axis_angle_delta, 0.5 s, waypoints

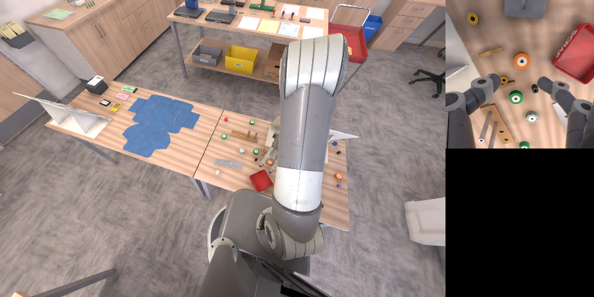R 477 1 928, -2 0 -100, -94 35 2, 54, tips 0 -40 176, 30 122 160, 0 37 178, -30 124 157. Base. Camera 1 177 1723, 45 15 -88, 31 -95 0

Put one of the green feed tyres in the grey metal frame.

position: 4.4 10.8 -7.0; rotation: 0.18 -0.87 -0.46 1.1; gripper: 5.4; thumb: 0.0 0.0 0.0; index: 0.0 0.4 -0.4; middle: 0.0 0.0 0.0; ring: 0.0 0.0 0.0
base: 0.0 0.0 0.0
